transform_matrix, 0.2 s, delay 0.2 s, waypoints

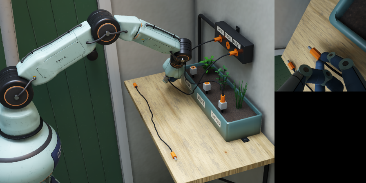R 553 321 55, -19 54 -82, 26 -77 -58, 16, tips 0 28 101, 9 4 149, -9 4 149. Camera 402 -1213 985, 0 84 -54, 99 -6 -8
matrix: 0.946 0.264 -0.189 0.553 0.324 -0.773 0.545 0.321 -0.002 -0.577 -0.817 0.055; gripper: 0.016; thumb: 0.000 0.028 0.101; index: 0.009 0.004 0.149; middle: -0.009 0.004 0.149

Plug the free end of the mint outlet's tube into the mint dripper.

matrix: 0.950 0.256 -0.179 0.552 0.312 -0.778 0.545 0.319 0.000 -0.573 -0.819 0.068; gripper: 0.001; index: -0.002 0.003 0.144; middle: 0.002 0.004 0.144
